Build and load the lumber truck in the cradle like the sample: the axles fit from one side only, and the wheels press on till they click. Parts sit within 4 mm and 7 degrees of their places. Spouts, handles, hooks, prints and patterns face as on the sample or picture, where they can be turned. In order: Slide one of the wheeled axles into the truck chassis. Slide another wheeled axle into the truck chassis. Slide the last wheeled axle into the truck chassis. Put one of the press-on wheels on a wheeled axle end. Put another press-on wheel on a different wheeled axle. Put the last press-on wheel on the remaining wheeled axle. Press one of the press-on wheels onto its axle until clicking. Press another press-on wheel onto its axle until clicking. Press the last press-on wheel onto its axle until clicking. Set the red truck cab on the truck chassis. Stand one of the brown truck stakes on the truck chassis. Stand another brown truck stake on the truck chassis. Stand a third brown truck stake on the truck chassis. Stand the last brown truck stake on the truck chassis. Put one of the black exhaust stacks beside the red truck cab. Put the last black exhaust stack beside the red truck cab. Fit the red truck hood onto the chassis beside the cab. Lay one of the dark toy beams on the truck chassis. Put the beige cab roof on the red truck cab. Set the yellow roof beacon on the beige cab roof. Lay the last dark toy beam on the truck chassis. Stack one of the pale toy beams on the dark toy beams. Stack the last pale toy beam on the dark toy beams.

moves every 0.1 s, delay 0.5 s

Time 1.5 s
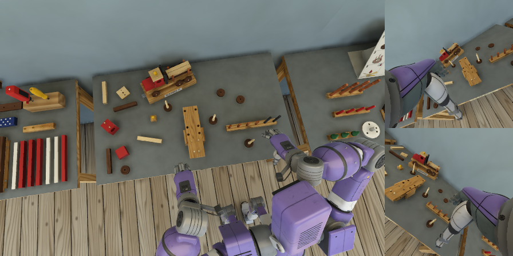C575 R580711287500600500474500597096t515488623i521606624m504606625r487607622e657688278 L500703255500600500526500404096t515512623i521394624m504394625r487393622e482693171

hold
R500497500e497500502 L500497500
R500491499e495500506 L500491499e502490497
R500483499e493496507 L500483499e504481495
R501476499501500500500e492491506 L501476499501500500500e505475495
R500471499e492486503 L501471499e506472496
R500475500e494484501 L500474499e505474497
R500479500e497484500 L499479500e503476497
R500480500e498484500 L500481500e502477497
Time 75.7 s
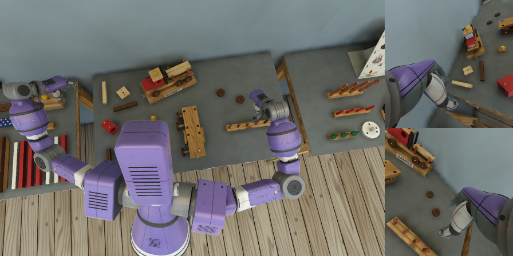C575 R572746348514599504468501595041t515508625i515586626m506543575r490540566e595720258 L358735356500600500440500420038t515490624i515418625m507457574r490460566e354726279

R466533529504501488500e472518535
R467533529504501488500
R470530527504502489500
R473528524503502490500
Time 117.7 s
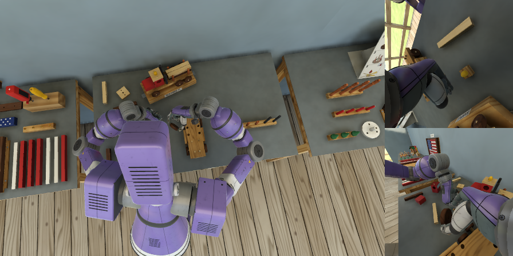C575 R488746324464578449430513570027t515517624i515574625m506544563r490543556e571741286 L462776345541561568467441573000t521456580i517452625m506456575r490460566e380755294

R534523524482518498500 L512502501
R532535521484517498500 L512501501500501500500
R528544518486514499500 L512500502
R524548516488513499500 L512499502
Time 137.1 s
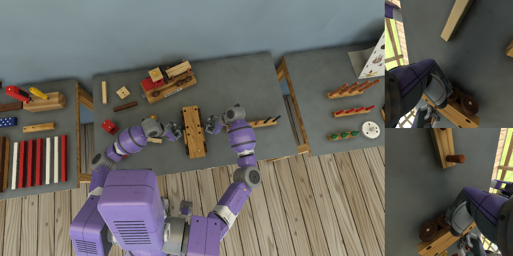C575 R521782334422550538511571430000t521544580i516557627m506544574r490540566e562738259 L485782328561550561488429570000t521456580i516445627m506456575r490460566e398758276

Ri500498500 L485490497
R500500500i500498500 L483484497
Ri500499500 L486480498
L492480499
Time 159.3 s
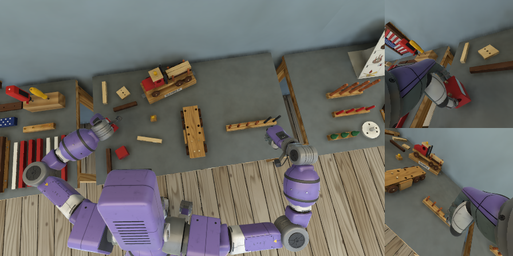C575 R587735301500600500465500594000t521544580i517548625m506544574r490540566e592712210 L397765327500600500569500428053t515488624i524421625m507421625r490460560e354718262

L548491491500528499500r500499499
L548492492500527499500
L547492492499526500500e515499517
L548491491500527500500e518497518
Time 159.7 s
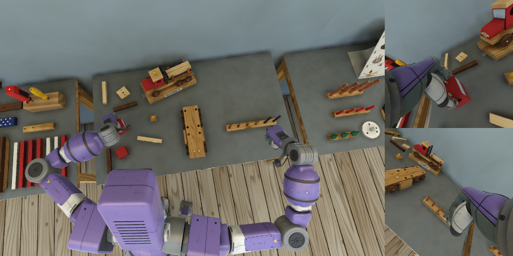C575 R587735301500600500465500594000t521544580i517548625m506544574r490540566e592712210 L414761324499600500541500409052t515488625i524421625m506421625r490459557e357717266

L548492491500527499500e518497517
L548492491500528499500
L548491492499528499500
L547491492500527499500
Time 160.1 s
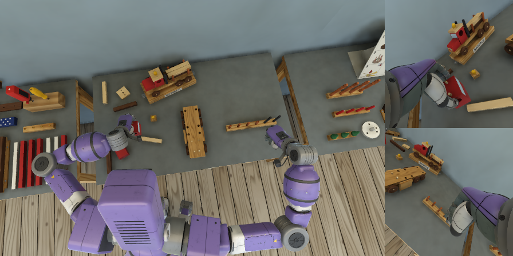C575 R587735301500600500465500594000t521544580i517548625m506544574r490540566e592712210 L434758321499600500503500400052t515488625i524421625m506421625r490458556e363717273

L548491492500527500500
L548492491500527500500e529496518
L547491492500527499500
L548491492500527499500
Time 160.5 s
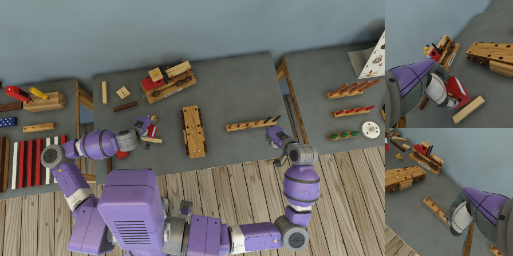C575 R587735301500600500465500594000t521544580i517548625m506544574r490540566e592712210 L454754317499600500464500407052t515488625i524421625m506421625r490458556e371717281

L547492492500527499500
L548492491500527500500
L548491491500527500500
L545495492500525499500
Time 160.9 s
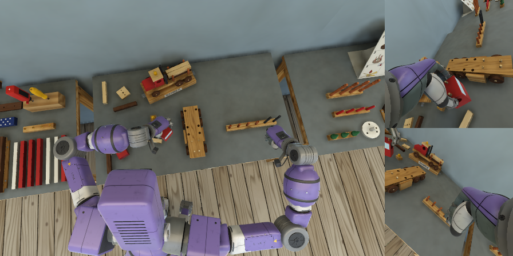C575 R587735301500600500465500594000t521544580i517548625m506544574r490540566e592712210 L474751314499600500430499429052t515488625i524421625m506421625r490458556e383716288

L541502493500524499500e537501507
L528511495500517499500
L514517497
L503517499500502500500
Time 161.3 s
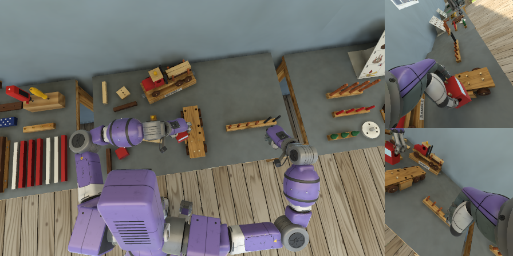C575 R587735301500600500465500594000t521544580i517548625m506544574r490540566e592712210 L494748311499600500408499460052t515488625i524421625m506421625r490458556e399715294

L499509500
hold
L500500500
hold
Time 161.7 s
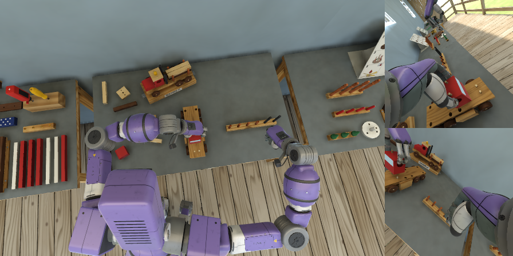C575 R587735301500600500465500594000t521544580i517548625m506544574r490540566e592712210 L507751309500600499401500484052t515488625i524421625m506421625r490458556e411717296

hold
hold
hold
L501500499
L501502498501501500500
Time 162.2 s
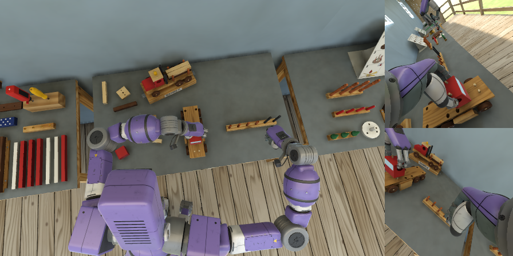C575 R587735301500600500465500594000t521544580i517548625m506544574r490540566e592712210 L507754309499600500401499485052t515488625i524421625m506421625r490458556e411719296

L501503496
L501504497
L501504498501500500500
L500505499
L500505499
L500506500
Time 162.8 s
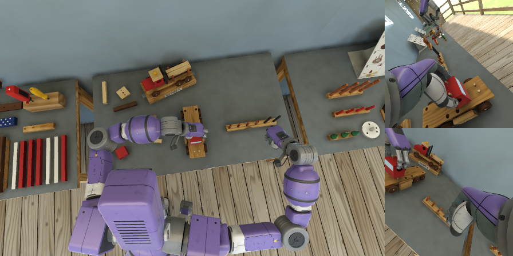C575 R587735301500600500465500594000t521544580i517548625m506544574r490540566e592712210 L507755308499600500401499485052t515488625i524421625m506421625r490458556e411719296

L500506500
L500506500
L500507500
L500507500
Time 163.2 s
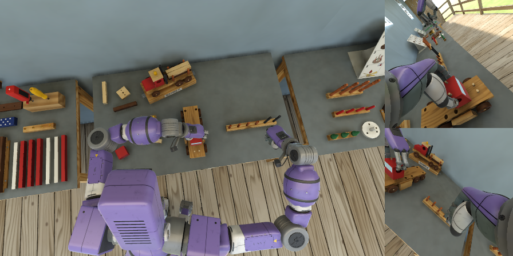C575 R587735301500600500465500594000t521544580i517548625m506544574r490540566e592712210 L507756307499600501401500485052t515488625i524421625m506421625r490458556e411720296

L500507500
hold
hold
hold
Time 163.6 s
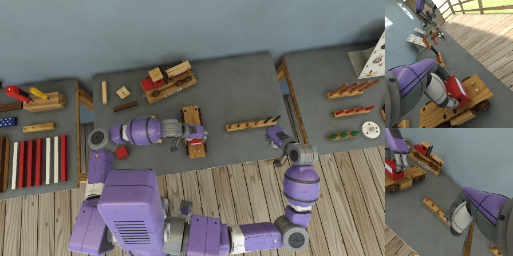C575 R586735301500600500465500594000t521544580i517548625m506544574r490540566e592712210 L507758307500600501401500485052t515488625i524421625m506421625r490458556e411721296

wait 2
Rt500500502i500503501m500500501
Rt499498517i499517504m500501511
Rt497481538i502537504m499514534
Rt495458540i504545500m499544547
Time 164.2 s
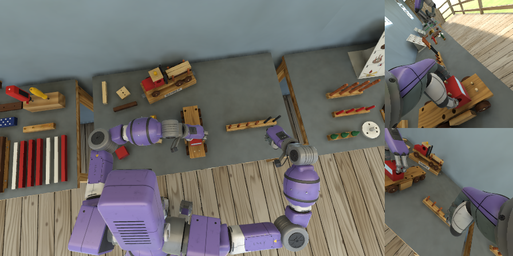C575 R587735301500600500465500594000t521544580i517548625m506544574r490540566e592712210 L507759307500600501401500485052t515488625i524421625m506421625r490458556e410722296

Rt496448523i505537496m501557536
Ri505523495m502547514
Rt499482498m501524501
Rt499493499
Rm500503500
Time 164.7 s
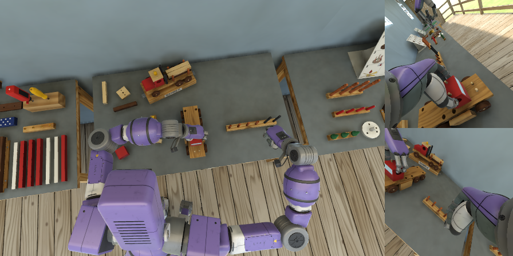C575 R587735301500600500465500594029t518527618i518583629m505558611r490540566e592712210 L507759307500600501401500485052t516488625i524421625m506421625r490458556e410722296

Rt500499500
hold
Lt500487499i499506500m500506499
Lt499500500i500501500m500501500
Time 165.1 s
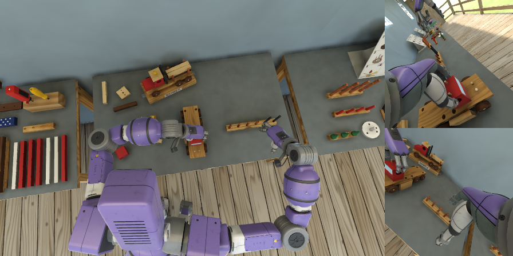C575 R587735301500600500465500594096t515488623i523603625m506606625r490540566e592712210 L507759307500600501401500485052t516488625i524421625m506421625r490458556e410722296

L500501500t500501500i500499500m500499500
Lt500501500i500498500m500498500
L499495500t500501500i500498500m500498500
L500488500t500502500i500497500m500497500
L500480500t500505500i500493500m500494500r500501504
L500476500t500503500i500494500m500494500r500501505
L500472500r500502506
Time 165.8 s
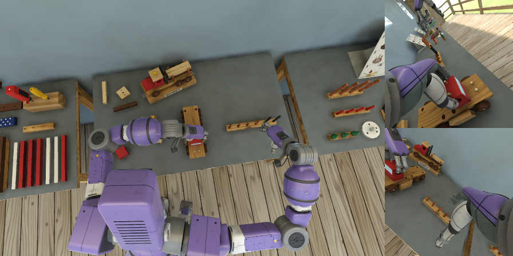C575 R587735301500600500465500594096t515488623i523603625m506607625r490540566e592712210 L507759307499600501401499485057t515491625i524419626m506419625r490458556e410722296

L501470500r500501506e503480502
L501472500
L500477500
L500486500r500500501
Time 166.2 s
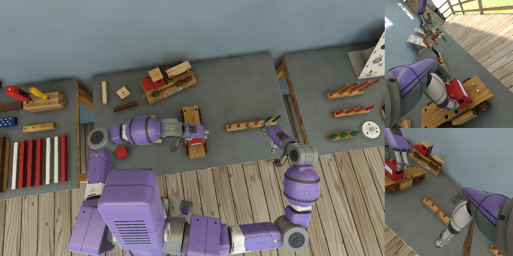C575 R587735301500600500465500594096t515488623i523603625m506607625r490540566e592712210 L507752307499600501401500485066t515494625i524413626m506414625r490459559e411718296

L500493500
hold
hold
hold
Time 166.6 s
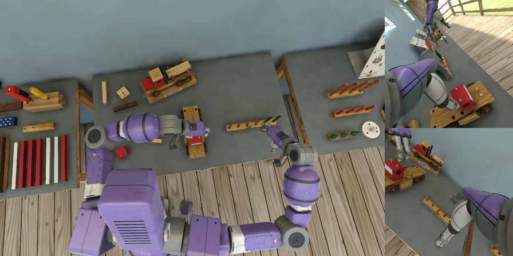C575 R587735301500600500465500594096t515488623i523603625m506607625r490540566e592712210 L507740307499600501401500485067t515495625i524412626m506412625r490460565e412711297

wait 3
L499500501
L496499505499499499500
L490498511498497497500e491508499
L481498520497495495500e483516497
L469498529495493494500e475521495
L458499536494491494500e469524492
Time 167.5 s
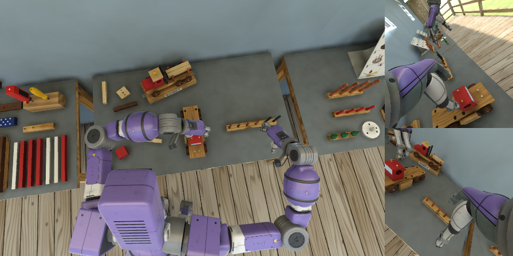C575 R587735301500600500465500594096t515488623i523603625m506607625r490540566e592712210 L507739307499600501401500485067t515495625i524412626m506412625r490460566e412710297

L446503541493489493500e464528488
L430507545493486493500e458530483
L415512545494485494500e453530477
L402516541495484495500e451526471
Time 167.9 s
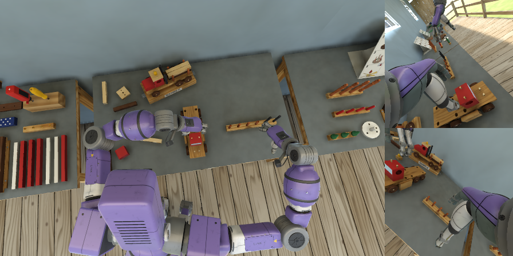C575 R587735301500600500465500594096t515488623i523603625m506607625r490540566e592712210 L500738315506600497402505479067t515495625i524412626m506412625r490460566e405716296

L389518534495482497500e449522464
L381518523496482499500e449516460
L380516511498483502500e452509458
L380511499500484504500e455502456
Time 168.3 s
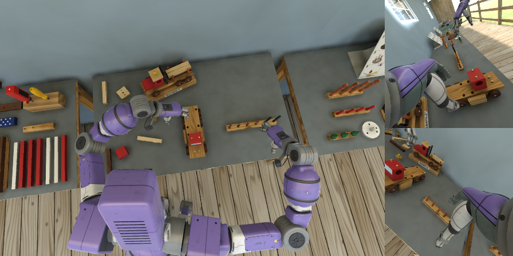C575 R587735301500600500465500594096t515488623i523603625m506607625r490540566e592712210 L473741332517598490409512461067t515494625i524412626m506412625r490460566e389728289

L382502489501485506500e458493455
L392495482501487508500e464486458
L404487478502490509500e470482463
L420481476502492510500e476479468
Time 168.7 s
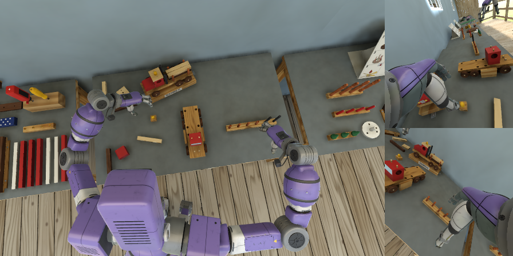C575 R586735301500600500465500594096t515488623i523603625m506607625r490540566e592713210 L431747341523597489420512441067t515494625i524412626m506412625r490460566e368735272

L433478476502494510500e481478473
L449478479502496509500e486479479
L462479483502497507500
L475484488501498506500
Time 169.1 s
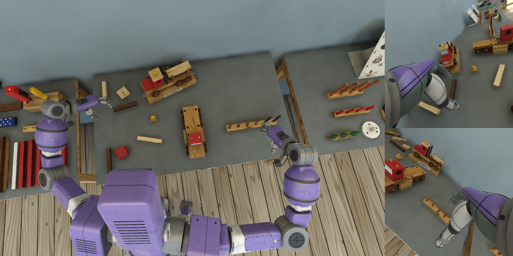C575 R586735301500600500465500594096t515488623i523603625m506607625r490540566e592712210 L383748336517598495434507426067t515495625i524412626m506412625r490460566e352731254

L486490493
L493495497500500502500
hold
hold
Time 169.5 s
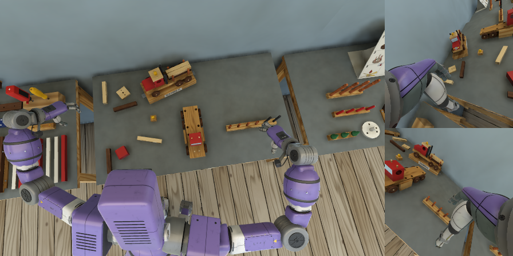C575 R587735301500600500465500594096t515488623i523603625m506607625r490540566e592712210 L357738327504600499439502421067t515495625i524412626m506412625r490460566e346722244

hold
R492508507501501500500t500501500i501500500m500498500
R482517514501503500500t500507501i501494500m500492500
R474526521501505501500t500512501i500490500m500488500e499506509
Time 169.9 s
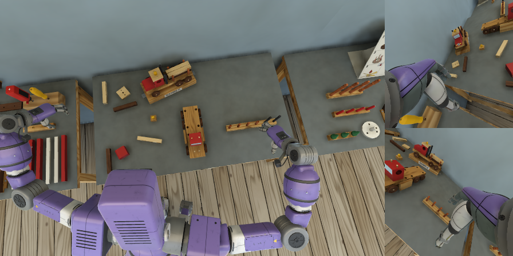C575 R587735301500600500465500594096t515488623i523603625m506607625r490540566e592712210 L351735324500600500440500420067t515494625i524412626m506412625r490460566e345720243

R471530524502505501500t500515501i500491499m500488500
R468532526502506501500t500513500i500490499m500488500
R468533526502506500500t500512500i500488500m500488500
R467532527502506500500t500513500i500487500m500488500
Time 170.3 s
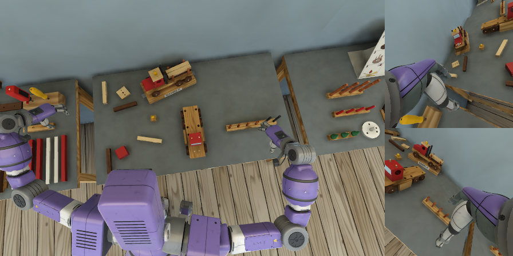C575 R583738303500600501467499594096t515490624i524600626m506604625r490540566e592714212 L351735324500600500440500420067t515494625i524412626m506412625r490460566e345720243

R468532526502505501500t500513500i500487500m500488500
R471529524502505501500t500511500i500488500m500488500
R474526521501505500500t500509500i500488500m500488500
R479520517501504500500t500509500i500495500m500489500
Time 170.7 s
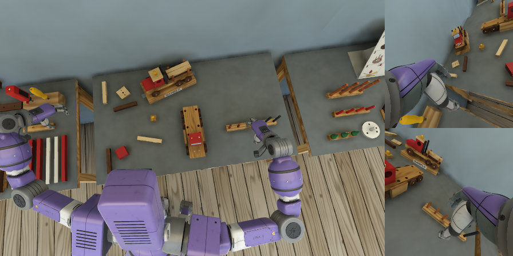C575 R570751314499600503475497597064t515508624i524586625m506587625r490540566e591719218 L351735324500600500440500420067t515494625i524412626m506412625r490460566e345720243

R486514512501503500500t500503500i500495500m500495500
R493508506t500503500m500497500
Rt500502499m500498499
Rt501507498i500497499m500495498r500500499
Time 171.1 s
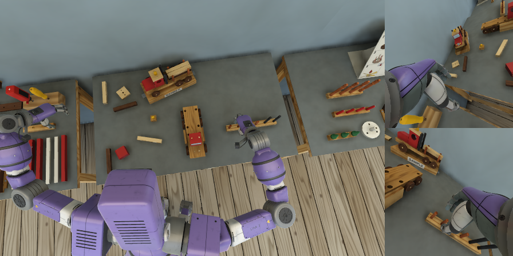C575 R558763324499600505482495598034t515522624i524570625m506572625r490540566e587727228 L351735324500600500440500420067t515494625i524412626m506412625r490460566e345720243

Rt500501500i500499500m500499500r500500501
R500500500t500504500i500497500m500498500r500500499
Rt500508498i499496499m500497499r500500497
Rt500499500i500502500m500502500r500500501
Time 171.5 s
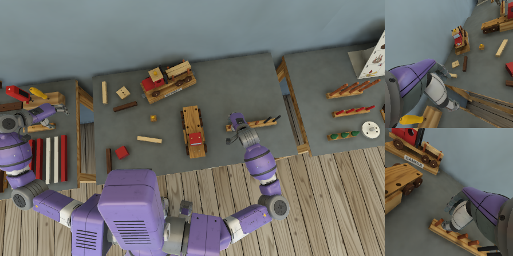C575 R554767327499600505485494599022t515528624i524565625m506565625r490540566e585730231 L351735324500600500440500420067t515494625i524412626m506412625r490460566e345720243

Rt500496501m500503501r500500502
Rr500500502
hold
R500502500
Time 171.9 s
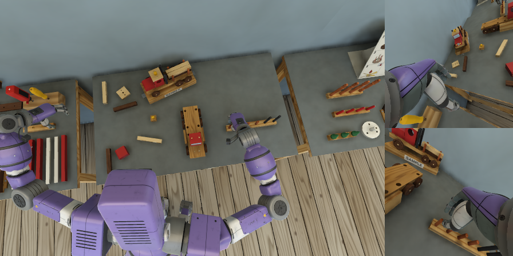C575 R554767327499600506485494599014t515533623i523561625m506562624r490540564e585730231 L351735324500600500440500420067t515494625i524412626m506412625r490460566e345720243

R500509500
R500516500
R500520501
R500520501501500500500
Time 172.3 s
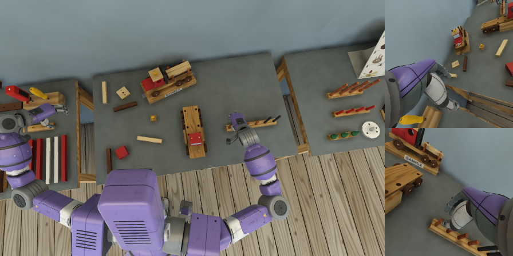C575 R554767327499600506485494599021t515529624i524565625m506565625r490540566e585730231 L351735324500600500440500420067t515494625i524412626m506412625r490460566e345720243

R500517501
R500514500
R500508500
hold
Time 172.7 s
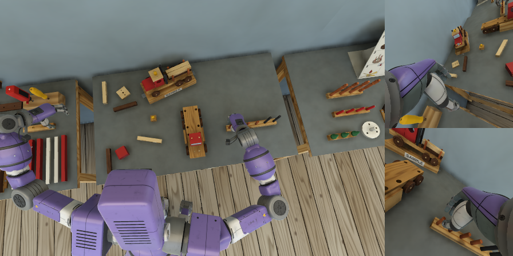C575 R554773327499600505485494599021t515529624i524565625m506565625r490540566e584732231 L351735324500600500440500420067t515494625i524412626m506412625r490460566e345720243

hold
hold
Rt500505500i500496500m500495500
hold
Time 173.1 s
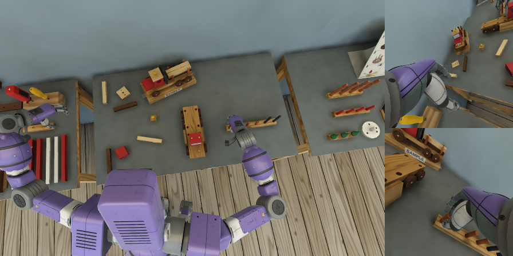C575 R554779327499600506485494599021t515529624i524565625m506565625r490540566e584734230 L351735324500600500440500420067t515494625i524412626m506412625r490460566e345720243

Rt500505500i500495500m500495500
Rt500504500i500495500m500495500
Rt500504500i500495500m500495500
Rt500504500i500495500m500495500
Rt500501500i500495500m500495500
Rt500503499i500499499m500499499
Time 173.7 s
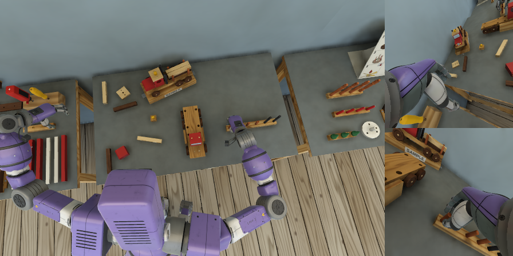C575 R554779327499600506485494599012t515533624i524561625m506560625r490540566e584734230 L351735324500600500440500420067t515494625i524412626m506412625r490460566e345720243

Rt501509497i499497499m500497498r500500498
Rt501515495i499496498m500495497r500500497
R500495500t501515495i498494498m500494497r500500497
R500484500i498492497m499493496r500500497
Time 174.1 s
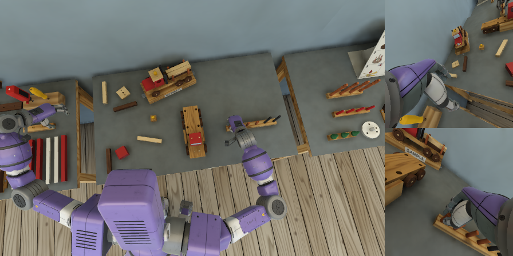C575 R554778327499600506485494599006t515536625i524557626m506556626r490540566e584734230 L351735324500600500440500420067t515494625i524412626m506412625r490460566e345720243

R498473500r500500497
R494466500500498500500r500500497
R482467500500495500500m500495499r500501497e500489509
R463477499500490500500
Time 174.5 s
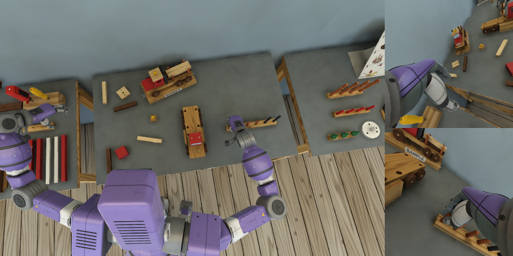C575 R554778327499600506485494599003t516538624i524557626m506555625r490540564e584734230 L351735324500600500440500420067t515494625i524412626m506412625r490460566e345720243

R449485499499487500500i498491497m500497499r500501497
R445489498499486500500
R444488499500485500500
R445489498500485500500r500501499
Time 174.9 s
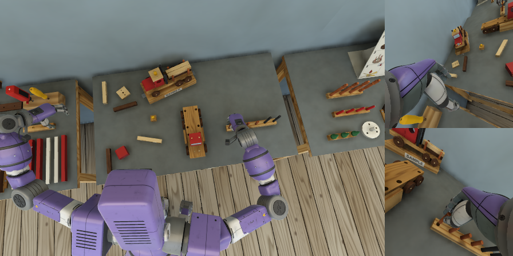C575 R551765327499600507482493598001t516538624i524557626m505553624r490540560e584730232 L351735324500600500440500420067t515494625i524412626m506412625r490460566e345720243

R445488499500485501500
R444488499500485501500e480499530
R449493499500487500500
R454500499500488500500
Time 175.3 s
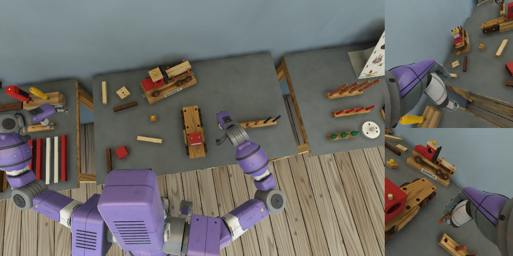C575 R532760326498600506465494594001t516538624i524557626m505552624r490541557e580731241 L351735324500600500440500420067t515494625i524412626m506412625r490460566e345720243

R467509499500491500500
R483517499
R495517499500499501500
R500509500
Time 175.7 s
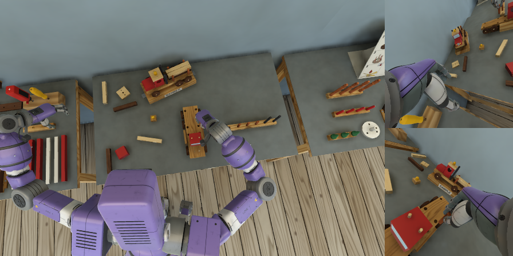C575 R508755326497600505446494584001t516538624i524557626m505552624r490542556e571732253 L351735324500600500440500420067t515494625i524412626m506412625r490460566e345720243

hold
hold
hold
Rt500513495i498490496m501498499r500501500
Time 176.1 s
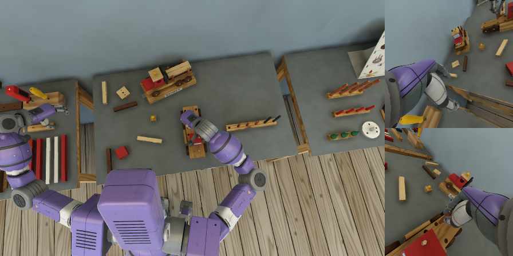C575 R497760325497600505438494578001t516538624i524557626m505552624r490542556e567735256 L351735324500600500440500420067t515494625i524412626m506412625r490460566e345720243

hold
hold
R500501500500500501500
R502503500500500503500
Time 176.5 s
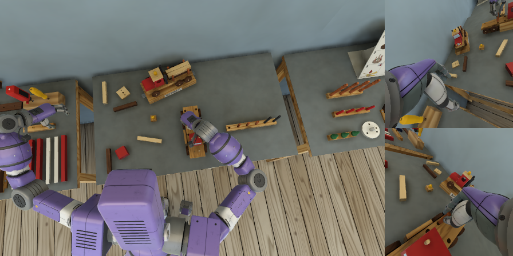C575 R497761325496600505438494578001t516538624i524557626m505552624r490542556e567736256 L351735324500600500440500420067t515494625i524412626m506412625r490460566e345720243

R503505500500500504500
R502506500t500508498i498492497m500499500
R500506500500500501500
R500506500
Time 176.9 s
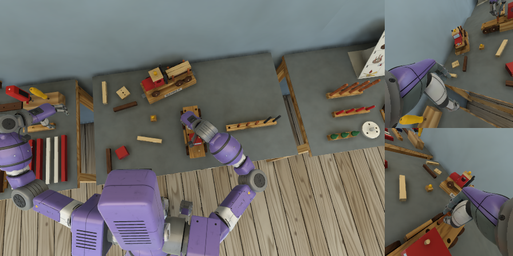C575 R497761325495600505438493578001t515539624i524557626m506553625r490543556e567736256 L351735324500600500440500420067t515494625i524412626m506412625r490460566e345720243

R500506500
R500507499
R500509499t501511496i498492497m500498499
R500510500t502513496i498491497
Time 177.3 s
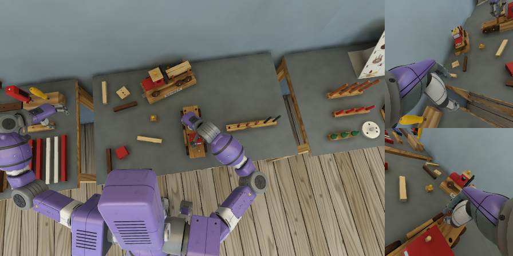C575 R497764325491599505438491578002t515538624i524556626m506554625r490543556e568737254 L351735324500600500440500420067t515494625i524412626m506412625r490460566e345720243

R500509500t504513495i498491496m500497499
R500507500i497490496
R500505500
Rt505511496
